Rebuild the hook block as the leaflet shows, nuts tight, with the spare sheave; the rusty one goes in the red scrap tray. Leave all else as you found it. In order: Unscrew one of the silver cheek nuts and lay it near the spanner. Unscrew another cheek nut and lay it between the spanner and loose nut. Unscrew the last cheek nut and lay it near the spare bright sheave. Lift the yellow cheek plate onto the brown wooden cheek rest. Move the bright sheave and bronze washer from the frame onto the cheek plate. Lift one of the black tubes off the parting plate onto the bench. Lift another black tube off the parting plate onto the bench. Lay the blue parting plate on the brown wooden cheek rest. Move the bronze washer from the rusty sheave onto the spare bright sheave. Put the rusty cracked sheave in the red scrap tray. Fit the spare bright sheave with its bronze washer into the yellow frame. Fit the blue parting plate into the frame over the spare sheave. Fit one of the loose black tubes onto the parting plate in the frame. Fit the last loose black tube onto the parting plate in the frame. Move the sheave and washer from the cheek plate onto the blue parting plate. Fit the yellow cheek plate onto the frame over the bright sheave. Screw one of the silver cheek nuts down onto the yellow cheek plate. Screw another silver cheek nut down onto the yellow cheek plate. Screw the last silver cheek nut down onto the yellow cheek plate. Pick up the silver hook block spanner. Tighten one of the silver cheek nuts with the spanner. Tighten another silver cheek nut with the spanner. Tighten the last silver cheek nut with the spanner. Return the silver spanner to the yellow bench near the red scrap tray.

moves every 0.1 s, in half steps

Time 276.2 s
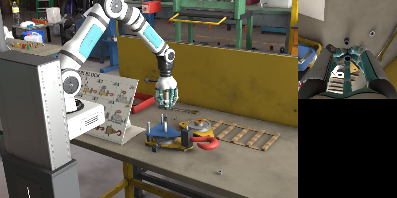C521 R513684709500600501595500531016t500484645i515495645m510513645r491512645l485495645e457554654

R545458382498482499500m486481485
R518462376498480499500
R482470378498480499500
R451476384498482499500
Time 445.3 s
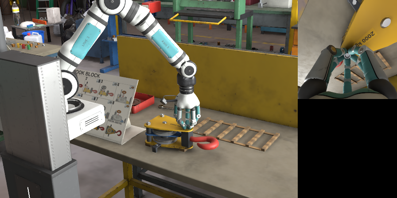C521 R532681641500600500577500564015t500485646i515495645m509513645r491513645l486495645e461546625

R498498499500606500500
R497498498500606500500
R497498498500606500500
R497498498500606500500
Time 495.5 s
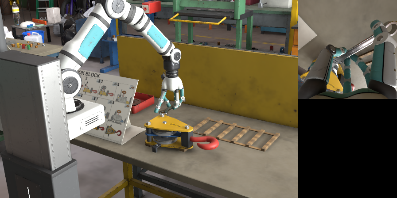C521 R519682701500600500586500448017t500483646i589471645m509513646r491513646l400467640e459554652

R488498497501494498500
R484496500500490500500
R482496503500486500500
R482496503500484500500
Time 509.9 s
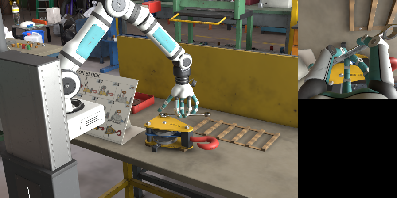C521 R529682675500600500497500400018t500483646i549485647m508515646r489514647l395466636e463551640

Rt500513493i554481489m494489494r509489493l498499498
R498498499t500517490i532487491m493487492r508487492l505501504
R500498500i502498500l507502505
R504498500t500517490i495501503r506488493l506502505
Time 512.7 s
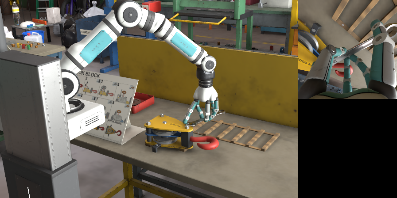C521 R554682662500600500564500424017t500483646i589471645m507513646r489513646l405469643e475560635

hold
hold
Rm499487494r502486493
hold
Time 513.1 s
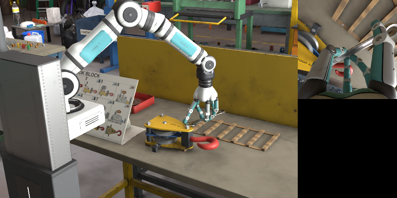C521 R554682662500600500564500424017t500483646i589471645m507513646r489513646l405469643e475560635

hold
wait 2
R496496500
hold
hold
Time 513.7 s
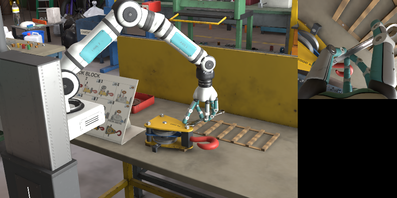C521 R553682662500600500564500423017t500482646i589471645m508513646r489512646l405469643e475560635

Rt501518489m500486494r501485493
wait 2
R499498495500496500500
R498496492502494501500
R495496492
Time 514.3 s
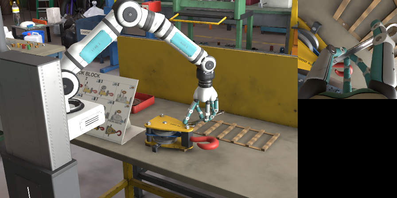C521 R553682661500600501566501425017t500482646i589471645m508513646r489512646l405469643e475560635

R491496495500496500500
R488498500498494499500
R484496507500490500500
R482496510500488500500
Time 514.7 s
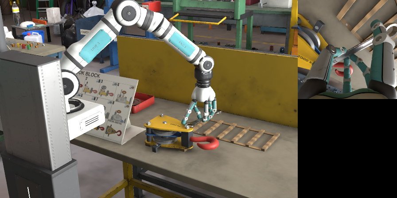C521 R551682662500600500571501429017t500482646i589471645m508513646r489512646l405469643e474559635

R482496510500484500500
R480498509500480500500
R480498509500478500500t501519489m500487494r500486494
R480496509500478500500
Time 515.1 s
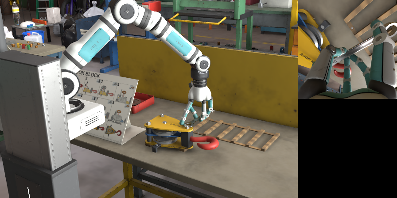C521 R547682664500600500580500440017t500482647i589471645m508513646r489512647l405469643e472557636

R480496509500478500500
R479496508500476500500
R479498508500476500500
R481498505502480501500
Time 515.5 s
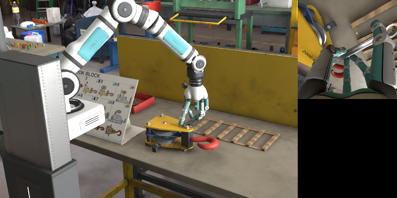C521 R543682666500600500589500455017t500482647i589471645m508513646r489512647l405469643e470555637

R485496502502486501500
R492496498500492500500
R497496493500496500500
R498498492500498500500
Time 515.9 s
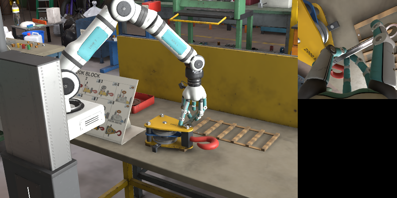C521 R542682666499600500592501461017t500482647i589471645m508513646r489512647l405469643e469554636

R497498489
R497498489500498500500
R497496489
R498496492
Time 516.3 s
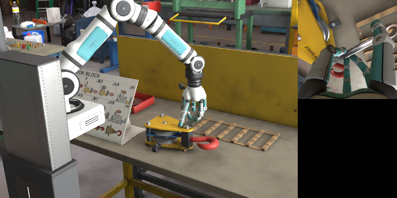C521 R541682664499600500592501461017t500482647i589471645m508513646r489512647l405468643e469554635

R497496493
R498498496t501519488r499486494
hold
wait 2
Rt500517490i499501500m500491496r500490496l498499499
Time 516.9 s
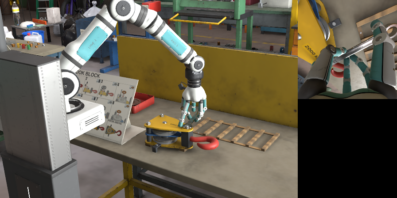C521 R541682663499600500592501461017t500482646i589471645m508513646r488512647l405468643e468554635

R499496497501498498500i491503504l497499498
Ri491503504
R498496499500500500500i491503503l498500499
Rl496499498
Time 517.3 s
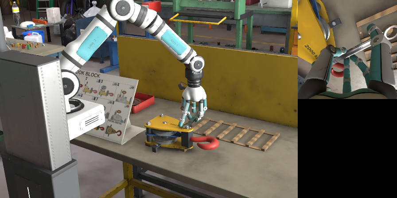C521 R541682663500600500592500462017t500482646i580474649m508513646r488512647l403468642e468554635

R498498499i497501501m501490496r500491496
Ri496501501
hold
hold
Ri499500499l504501502
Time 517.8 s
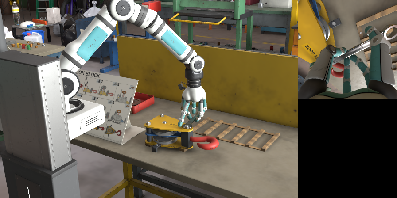C521 R541682663500600500592500462017t500483646i575475650m508513646r488513647l400467640e468554635

Ri493502501
Ri493503501l503501502
Ri492503501l502501501
Ri494502501
Ri494502500l501500501
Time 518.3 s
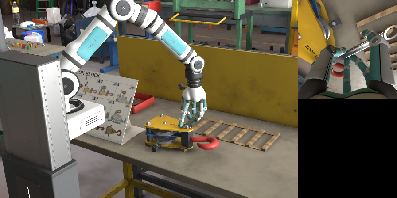C521 R541682663500600500592500462018t500483646i567478651m508513646r488513647l404468642e468554635

Rl503501503
hold
hold
R501498498500506500500i494502499l498500499
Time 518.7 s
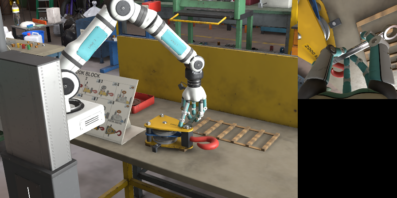C521 R541682663500600500592500462018t500483646i563480651m508514646r488513647l405468643e468554635

R502498497500510500500l495499496
R503498495500510500500i494502499l493499495
R505496496501510498500i494502498l497499498
R506496494501512498500i494502498
